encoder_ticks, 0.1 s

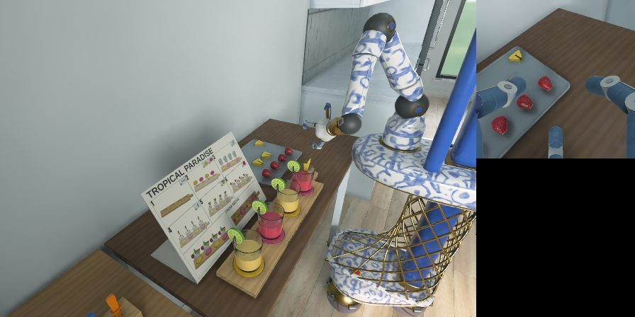R joints -32 30 35 131 -73 80 -69, 377 169 175, 65 -54 -53, -75 -36 -55, 74, tips 0 -45 147, 39 22 147, -39 23 147. Torso joints 592. Base. Camera 47 1195 691, 49 -70 -52, -83 -56 -4
1680,2392,2447,3536,1216,2964,1263,74,0,-45,147,39,22,147,-39,23,147,592,0,0,2048

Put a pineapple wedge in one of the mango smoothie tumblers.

1724,2393,2412,3466,1284,2943,1380,75,0,-45,147,39,22,147,-39,23,147,592,0,0,2048
